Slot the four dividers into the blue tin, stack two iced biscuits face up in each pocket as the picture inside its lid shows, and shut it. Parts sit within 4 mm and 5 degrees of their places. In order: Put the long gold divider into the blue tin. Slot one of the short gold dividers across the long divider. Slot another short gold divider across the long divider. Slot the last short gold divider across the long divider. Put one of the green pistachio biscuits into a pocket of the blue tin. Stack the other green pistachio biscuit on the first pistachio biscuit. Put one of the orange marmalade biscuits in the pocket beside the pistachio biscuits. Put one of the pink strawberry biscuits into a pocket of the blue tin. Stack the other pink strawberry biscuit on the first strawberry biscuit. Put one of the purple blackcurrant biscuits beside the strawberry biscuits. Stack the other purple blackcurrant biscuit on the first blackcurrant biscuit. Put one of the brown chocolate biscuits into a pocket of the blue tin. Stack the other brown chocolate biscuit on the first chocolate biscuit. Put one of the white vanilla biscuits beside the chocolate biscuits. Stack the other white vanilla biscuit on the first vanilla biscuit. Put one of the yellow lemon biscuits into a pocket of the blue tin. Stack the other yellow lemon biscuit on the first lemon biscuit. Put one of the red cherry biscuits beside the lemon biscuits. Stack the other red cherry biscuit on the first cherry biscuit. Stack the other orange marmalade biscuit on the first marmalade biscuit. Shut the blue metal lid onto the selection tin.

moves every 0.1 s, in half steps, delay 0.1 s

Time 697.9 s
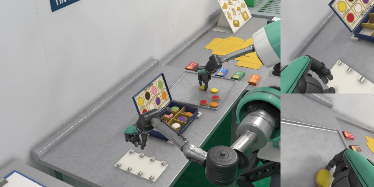C530 R574765717500600500469500595027t515518624i515575625m506544574r490540566l479539559e664692693 L485737556500600500560500420014t515468624i523438626m507439625r490460566l479461559e551694470

Rt500506499i500494499m500500497r500500497
R500498500m500500497r500500497l501500497
R500492500m500500497
R499474496m500500497r500501498l500501498
R493460488r500501498
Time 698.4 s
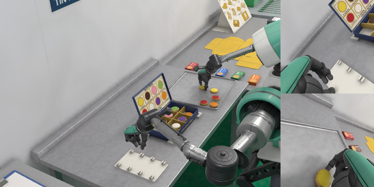C530 R574764717500600500469500595025t515519624i515574625m506544568r490540561l479539555e664692693 L485738556500600500560500420014t515468624i523438626m507439625r490460566l479461559e551694470

R475460465
R454470438
R438480419
R433486412
R434488410
